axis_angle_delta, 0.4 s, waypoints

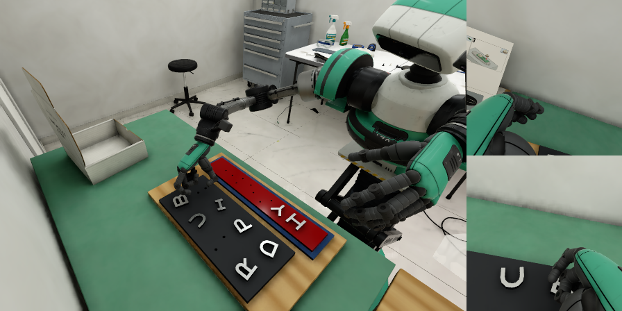R 586 -234 71, 5 44 -90, 100 -10 1, 29, tips 16 17 107, 16 78 107, 6 43 74, -10 40 66, -22 39 59. L 471 92 305, 40 -71 -58, -86 -51 3, 96, tips 15 12 123, 21 -106 124, 4 -106 125, -13 -107 122, -28 -104 102. Camera 786 207 573, -46 -64 -62, -81 59 -1

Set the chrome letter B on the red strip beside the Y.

right position: 3.7 -4.5 -1.1; rotation: 0.40 -0.02 -0.92 3.2; gripper: 2.9; thumb: -0.1 -0.1 0.0; index: 0.0 -0.1 0.0; middle: 0.0 0.0 0.0; ring: 0.0 0.0 -0.1; little: 0.0 0.0 0.0
left position: 0.0 0.0 0.0
